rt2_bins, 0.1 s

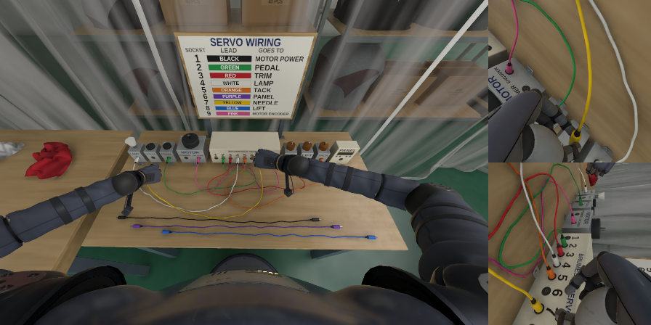R 557 -77 109, 70 0 -71, 5 100 6, 11, tips 15 28 124, 15 65 126, 6 44 74, -10 40 66, -22 39 59. L 500 431 87, 57 67 -47, -38 72 58, 2, tips 14 -35 124, 16 -59 125, 7 -45 63, -10 -43 56, -22 -42 51. Base. Head 0 54. Camera 123 0 699, 58 0 -81, 0 -100 0

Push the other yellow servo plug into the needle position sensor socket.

0 128 128 128 128 128 128 224 128 128 128 128 128 128 128 128 128 128 128 128 128 128 128 134 132 126 134 133 118 255 128 128 128 128 128 128 128 128 128 128 128 128 128 128 128 128 128 128 128 128
